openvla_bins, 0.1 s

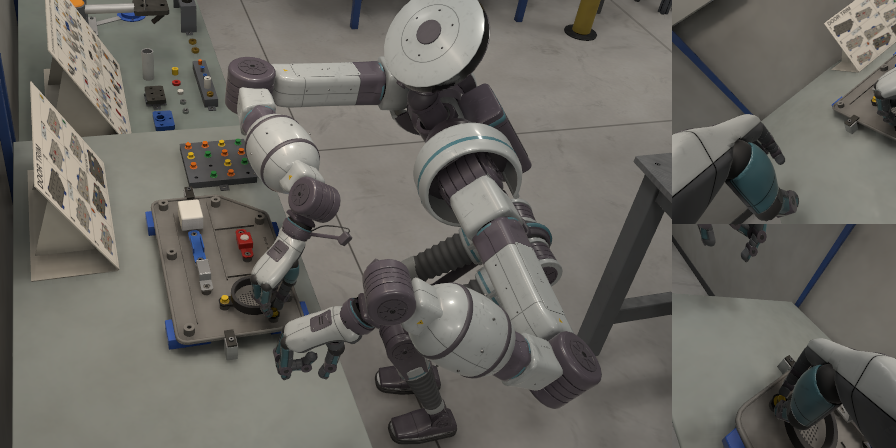R -134 176 1767, -9 76 64, -72 39 -57, 0, tips 21 44 153, 24 73 155, 9 55 79. L -55 264 1484, -11 76 65, 99 1 16, 29, tips 22 -24 153, 22 -93 155, 9 -54 92. Base. Camera 1348, 10 -76 -64

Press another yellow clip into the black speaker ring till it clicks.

128 127 128 128 128 128 1 128 128 128 128 129 128 128 128 128 128 128 128 128 128 128 62 128 128 128 128 128 128 128 128 128 128 128 128
